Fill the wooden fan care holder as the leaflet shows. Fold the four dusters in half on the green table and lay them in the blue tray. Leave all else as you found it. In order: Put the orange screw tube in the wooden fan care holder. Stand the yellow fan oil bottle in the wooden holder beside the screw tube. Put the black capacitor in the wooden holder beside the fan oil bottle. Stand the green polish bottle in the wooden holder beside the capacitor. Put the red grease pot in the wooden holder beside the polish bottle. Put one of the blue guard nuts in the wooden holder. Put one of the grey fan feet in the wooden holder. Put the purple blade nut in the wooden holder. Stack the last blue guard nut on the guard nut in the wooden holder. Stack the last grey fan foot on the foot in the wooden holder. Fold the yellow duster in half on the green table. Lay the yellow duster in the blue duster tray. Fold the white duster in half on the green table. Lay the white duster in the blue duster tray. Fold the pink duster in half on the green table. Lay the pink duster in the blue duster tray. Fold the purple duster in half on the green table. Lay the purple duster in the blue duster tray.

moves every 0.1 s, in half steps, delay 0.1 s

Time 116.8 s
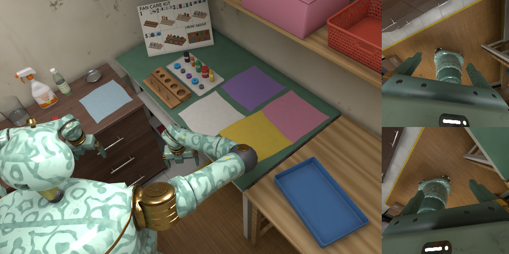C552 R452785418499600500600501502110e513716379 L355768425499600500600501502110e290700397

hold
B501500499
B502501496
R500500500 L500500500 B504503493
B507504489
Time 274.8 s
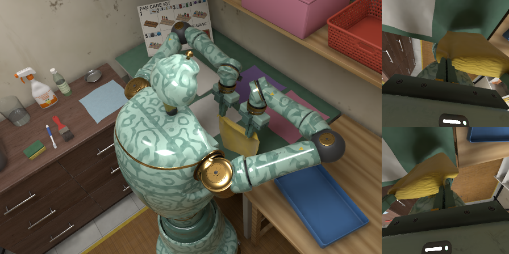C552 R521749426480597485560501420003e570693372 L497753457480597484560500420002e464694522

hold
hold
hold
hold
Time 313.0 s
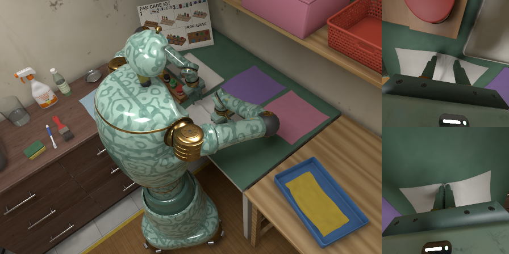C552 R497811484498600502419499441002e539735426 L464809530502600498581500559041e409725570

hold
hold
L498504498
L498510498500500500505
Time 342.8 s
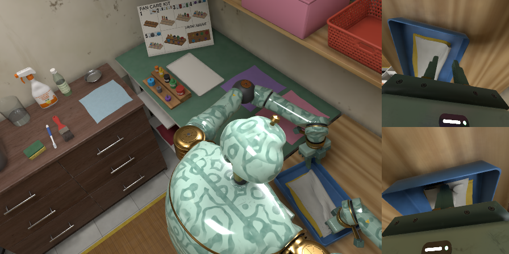C552 R593810354495599511409500459000e618731283 L584789411506599486591500542035e520719455

R472496488
R475490488
R485482492
R492472497
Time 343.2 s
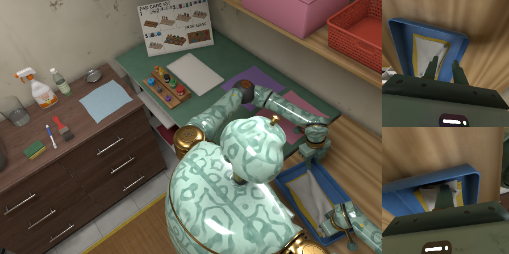C552 R588808351495599511409500458000e618731281 L584789411506599486591500542035e520719455

R498466500
R498464502
R498466502
R496466499
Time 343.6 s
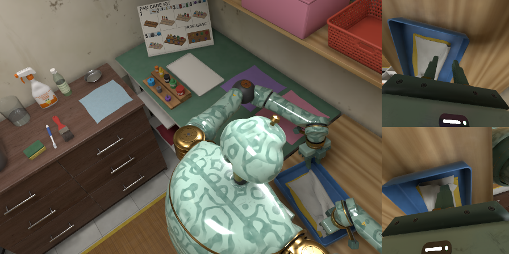C552 R587801351495599511409500459000e618728281 L584789411506599486591500542035e520719455

R498466500
R498466500
R498468500
R498472500
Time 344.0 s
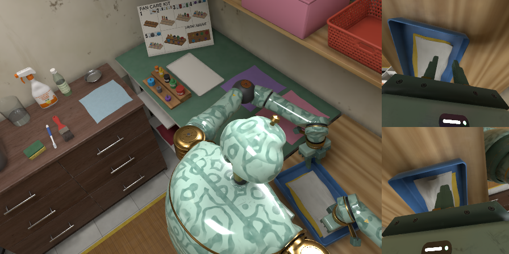C552 R587794351495599511409500459000e619725280 L584789411506599486591500542035e520719455

R498478500
R498484500
hold
hold
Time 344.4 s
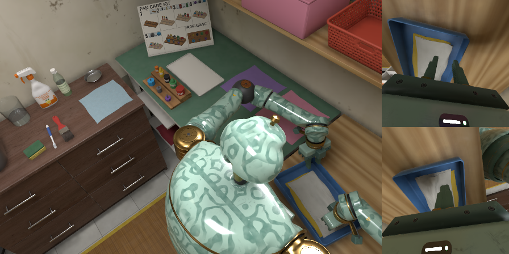C552 R587790351495599511409500458000e619722280 L584789411506599486591500542035e520719455

hold
R509498518500498500500e506490517 L497498510502496500495
R519496537498494500500e508490538 L491498519504494501488
R530496555496490497500e510492554 L487500530504492503500
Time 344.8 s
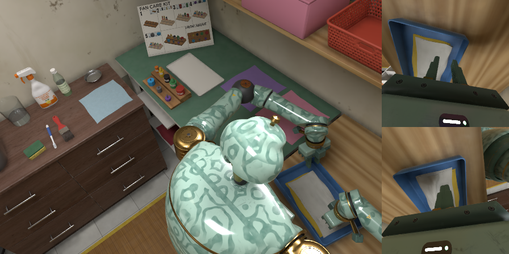C552 R589790355495599510410500457000e620721284 L583788413506599488590500544023e519719456

R537498566496488497500 L484500538504490503493
R540496573498488498500 L482500540504488503500
R539496575498488498500 L482500540506486503493
R540496573496488497500 L482500540505488505500
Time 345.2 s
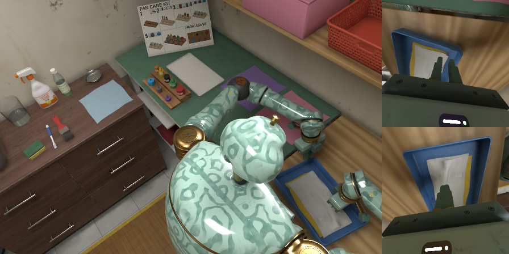C552 R597789370495600507414500449000e621720298 L580789422505599491586500551008e515718459

R540496571496488497500 L482498540506488503500
R537496566498490498500 L484498538504488503500
R532496559498490498500 L485498532504490503492
R525496546500492498500 L488500525504492503500
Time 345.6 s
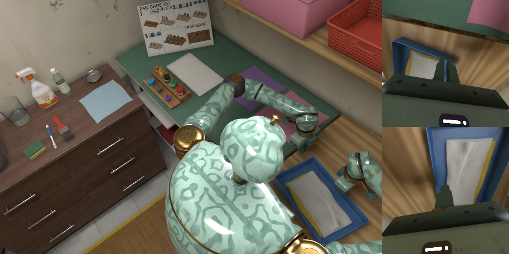C552 R604789383496600504418499443000e621719309 L577789429504600494582500558000e512717461

R519498533500494498500 L491500517
R510498516 L495498507502498500500
hold
hold
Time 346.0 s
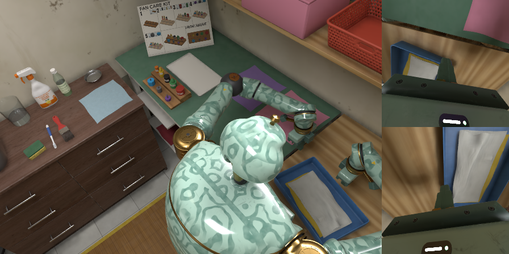C552 R608789389496600504420499439000e620718316 L575789432503600496580500560000e510716462

hold
hold
B500505500
B500514500
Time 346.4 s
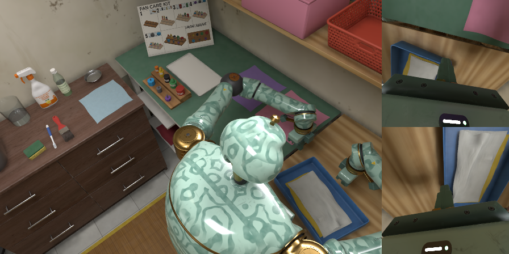C552 R608789389496600504420500440000e620718316 L575789432503600496580500560000e510716462

B500525499
R495498505 B500535499
B500543499
B500549499
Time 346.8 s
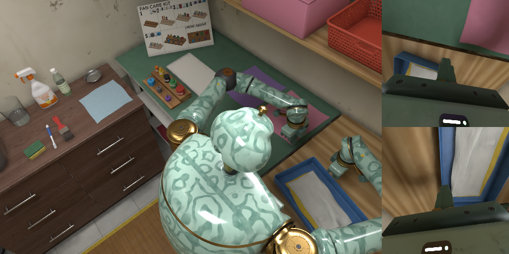C552 R600789398496600504420500440000e614718324 L568788441503600496580500560000e504716470

B500555499
B501558499
L498500502 B501560498
B500560498
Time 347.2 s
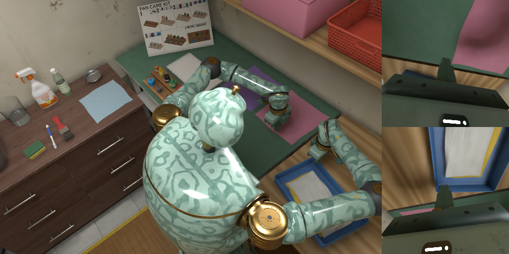C552 R584789420497600504420500440000e596718347 L552789463503600496580500560000e487716494

B500559499
B500555499
B500549499
B500542499
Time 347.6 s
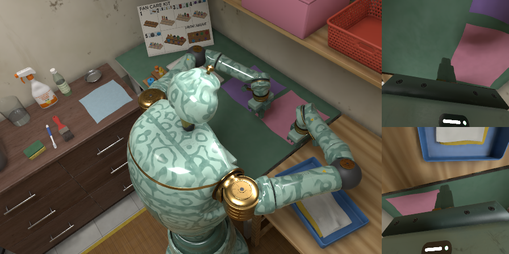C552 R571788437497600504420500440000e585718362 L539789480503600496580500559000e476716509

B500534499
B500525499
B500515500
hold
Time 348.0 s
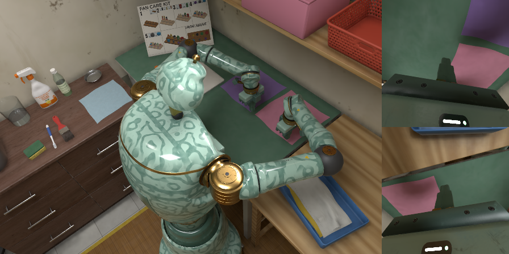C552 R564788447497600504420500441000e575718374 L532789491503600496581500559000e467716521

hold
R515524508 L515524508 B500500500
R527550522498500498500 L527550522502498500500
R530562529498498498500 L532562529502498502500
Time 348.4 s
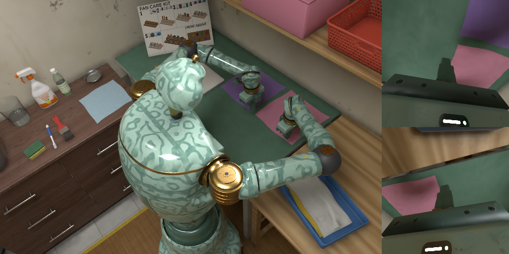C552 R565792449497600504420500441000e574719376 L533792493503600496580500559000e467717522

R532560527 L534558527
R533558523500498498500 L535558523502500500500
R529556523498500498500 L531556523
R518542517 L518544515
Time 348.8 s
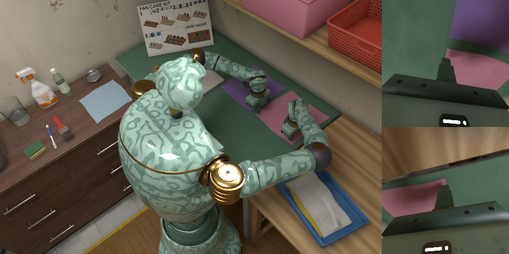C552 R572805455498600503420500440000e571726383 L541805498501600497580501560000e473725516

R505528505 L505528505
R500520498 L500518500
R496516497 L498516498502500500500
R491510495 L491512493
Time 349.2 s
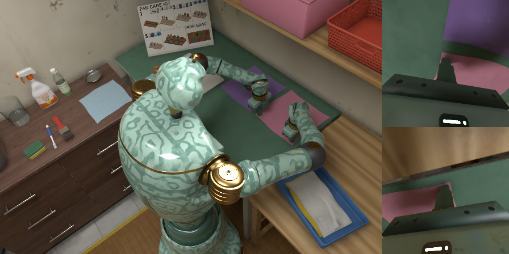C552 R574812456498600502420500440000e568731387 L542811500502600497580500560000e476729513

R482504487 L482504487
R471502479 L469504479
R461502474 L460504472
R458502471 L458504469
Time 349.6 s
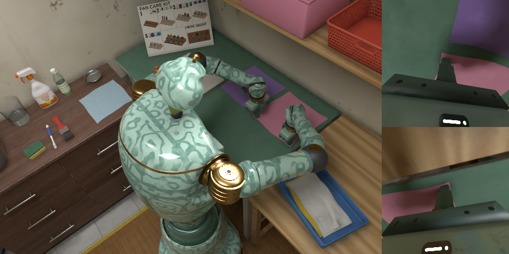C552 R570812454498600503420500440000e569731385 L538812497502600498580499560000e474729515

R458502469 L456504471
R458502469 L456504471
R458502469 L456504471
R458502469 L456504469
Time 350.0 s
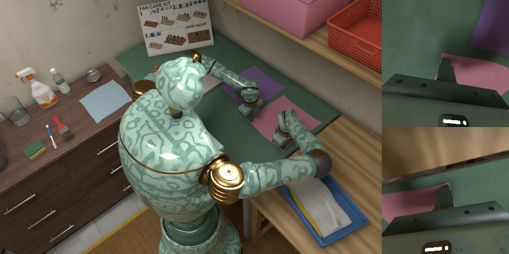C552 R561812448499600503420501440000e571731379 L530812491502600499580499560000e469729519

R458502471 L456504469
R458502471 L456504471
R458502469 L456504471
R458502469 L456504469
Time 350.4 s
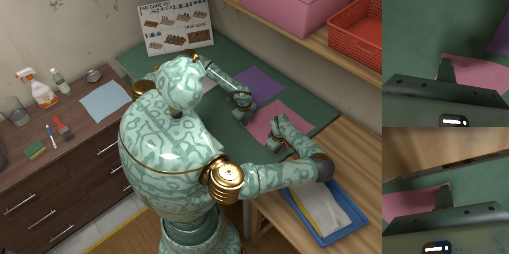C552 R553812442499600503420501440000e572731375 L522812486502600499580499560000e465729521

R458502469 L456504469
R458502471 L456504471
R458502471 L456504471
R462502472 L457504473
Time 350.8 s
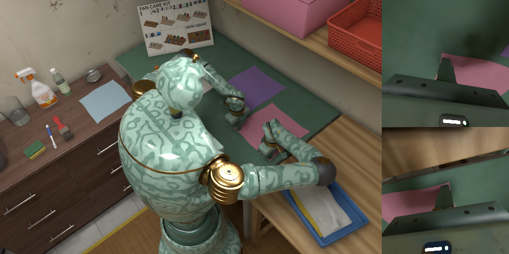C552 R545812437499600503420501440000e573732372 L514812480502600499580499560000e462729523

R465502475 L463504474
R473502480 L471504479
R480502485 L476504484
R487502490
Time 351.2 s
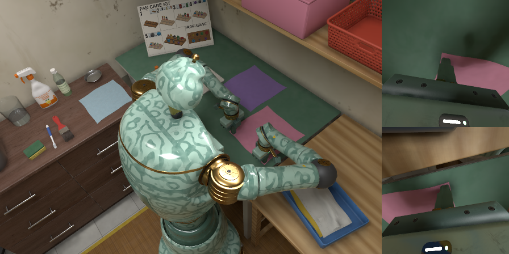C552 R539812432498600503420501440000e573732371 L508812476502600499580499560000e460729524

hold
hold
hold
R500484498 L496484499
R506466501500500500510 L501466504498500502510
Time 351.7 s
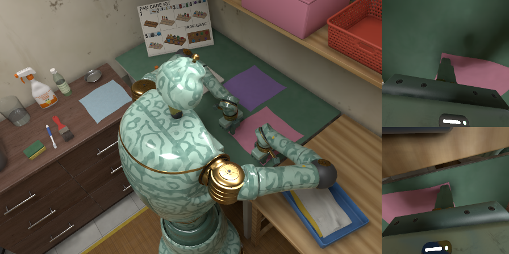C552 R538812432498600503420500440000e573733371 L507812475502600498580499560000e460730524

R524462516 L521462519
R542472531500500500511 L540472532500500500511
R551478538 L548480542
R551480536500502502511 L548480542500502498510
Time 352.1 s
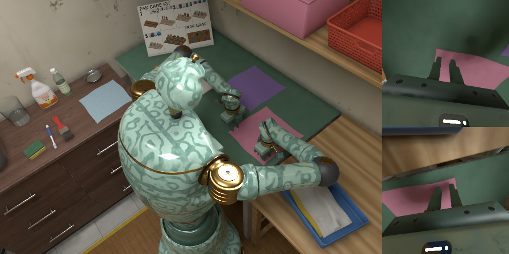C552 R543805435498600503420501440021e574728371 L511805479501600498580500560021e460725525

R549478536 L547478539
R549480536502502500510 L546478541500502498511
R551480536 L548478542
R547480535 L545482539
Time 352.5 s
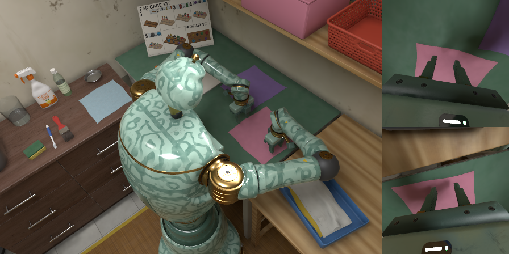C552 R556801444497600503419500441042e574724375 L523800489502600497581500559042e463721524

R529486523 L527488524500500500500
hold
L500498500
hold
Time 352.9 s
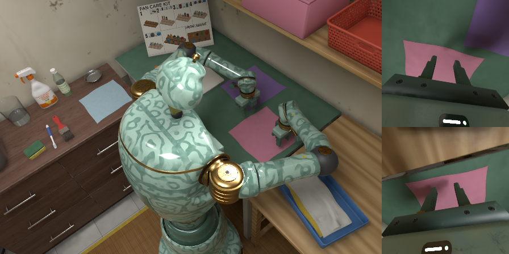C552 R561799448497600503419500441042e573723377 L528799494502600497581500559042e465720523

hold
hold
R498510498 L498506498
R498522498 L498514498500500500503
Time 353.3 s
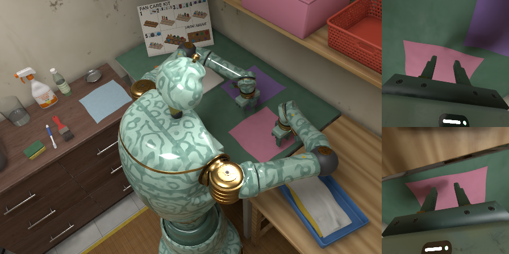C552 R561799448498600504419500441042e573724377 L528799493502600497581500559042e465721523

R500536500 L500522500
R500542500498500500500 L500526500
R498542498 L498526500
R498538498 L498522500502500500500
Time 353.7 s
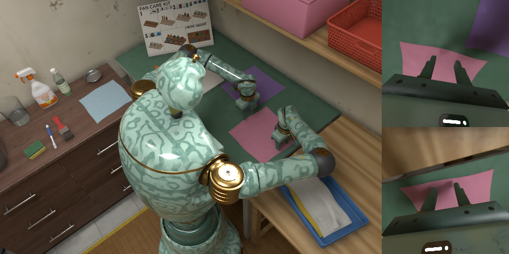C552 R561808448498600502419499441042e572728378 L528804493502600497581500559045e465724522

R498528500 L500518498
R500520500 L500512498
R500510500500500498500 L500506500
hold
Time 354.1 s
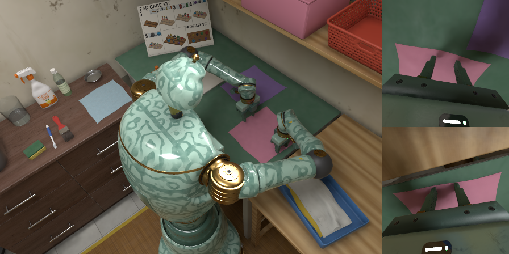C552 R561812448498600503419500441042e571731379 L528807493502600498581500559045e466725521

hold
R500504500500500500492
hold
R498504498
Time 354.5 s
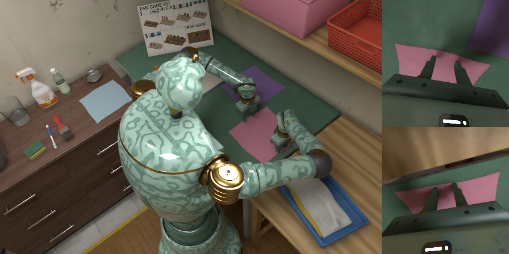C552 R561812448498600502419500441034e571731379 L528807493502600498581500559045e466726521

hold
hold
R498504498500500500495
hold
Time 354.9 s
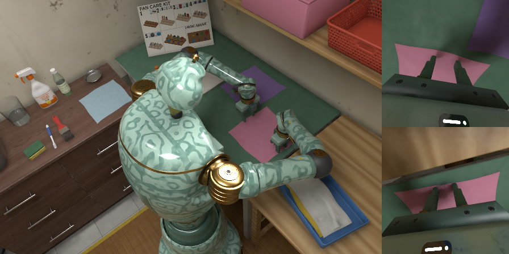C552 R560812448498600502419500441030e571731379 L528807493502600498581500559045e466726521

R498504498500500500492
hold
hold
R498504498500500500495
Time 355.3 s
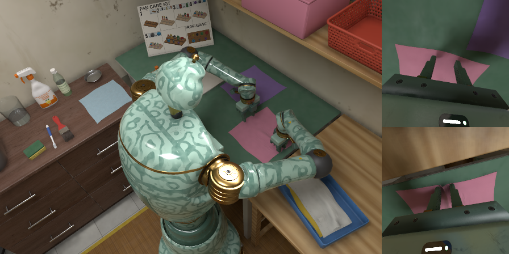C552 R560812448498600502419500441022e571731379 L528807493502600498581500559045e466726521

hold
R498504498
R498504498500500500494
hold
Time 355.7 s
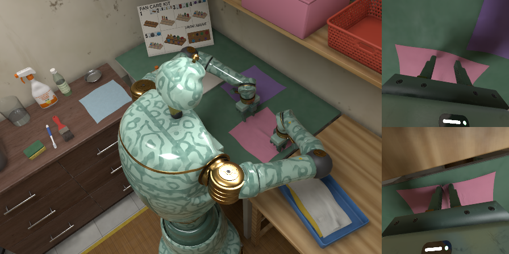C552 R560812447498600502419500441012e571731379 L528807493502600498581500559045e466726521

R498504498
R498504498500500500496
hold
R498504498
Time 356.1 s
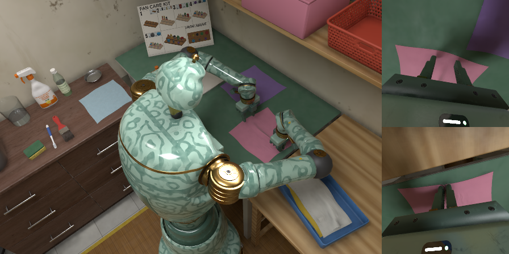C552 R560812447498600502419500441007e571731379 L528807493502600498581500559045e466726521

hold
R498504498500500500495
R497504495
hold
hold
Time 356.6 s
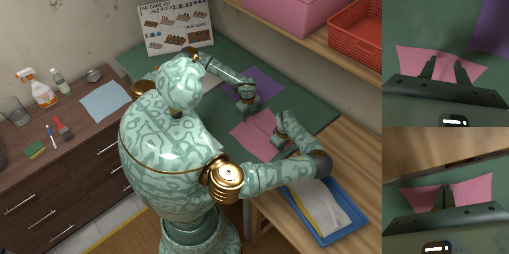C552 R560812447499600503419501441002e571731379 L528807493502600498581500559045e466726521

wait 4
R495496495 L498502500
R495488495 L498508500
R498482498 L498512500
R500480500 L498514500
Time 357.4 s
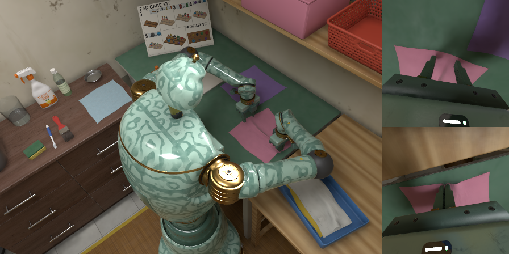C552 R559811447498600502419500441002e572730378 L528809493502600498581500559045e466726521

L498514500
L498514498
L500512498
L500508500500500502500
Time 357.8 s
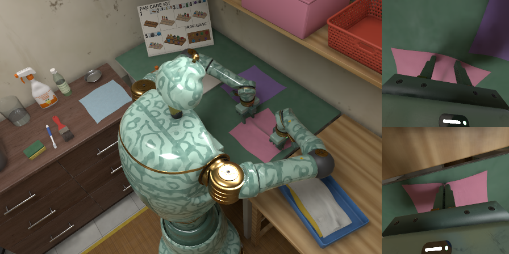C552 R559809447498600502419500441002e572729378 L528812493502600498581500559045e466728521

hold
hold
L500504500500500498495
hold
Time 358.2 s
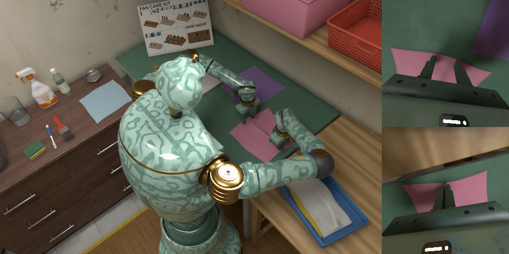C552 R559809447498600502419500441002e572729378 L528812493501600498581500559045e467728520

L498504500
hold
hold
L498504500500500500494
hold
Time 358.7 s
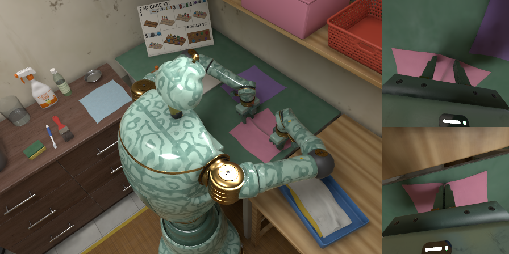C552 R559809447498600502419500441002e572729378 L528812493501600498581500559035e466728520

R500498500 L498504500500500500493
hold
L498504500500500500494
hold
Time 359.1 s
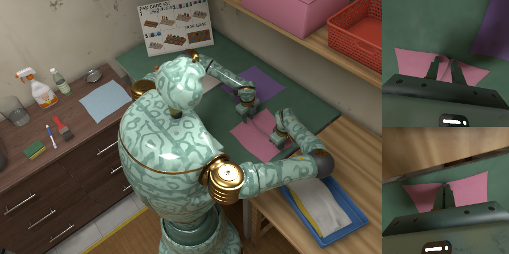C552 R559809447498600502419500441002e572729378 L527812493501600498581500559023e466728520

L496504499500500500493
hold
hold
L496504499500500500495
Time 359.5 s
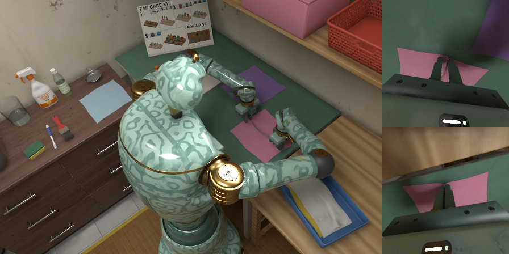C552 R559809447498600502419500441002e572729378 L527812493501600498581500559016e466728521

hold
hold
L496504497500500500497
L496504497500500500497
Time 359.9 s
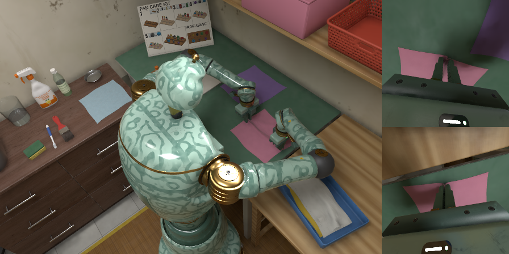C552 R559809447498600502419500441002e572729378 L527812493502600498581500559009e466728521

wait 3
L494504497
hold
L496504497498500502495
hold
hold
